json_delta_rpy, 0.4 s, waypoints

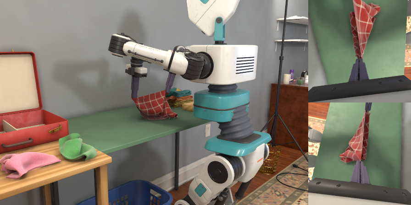R 480 -98 151, 10 31 -95, 99 -6 9, 2. L 497 161 152, 14 0 -99, -99 1 -14, 2. Base. Camera -621 1139 421, 69 -70 -20, -71 -70 0

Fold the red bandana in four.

{"right": {"position": {"x": 1.8, "y": 0.8, "z": 35.8}, "rotation": {"roll": -2.5, "pitch": -3.6, "yaw": -0.8}, "grip": 0.00}, "left": {"position": {"x": 1.7, "y": 0.6, "z": 34.8}, "rotation": {"roll": -0.9, "pitch": -2.8, "yaw": 0.0}, "grip": 0.00}}
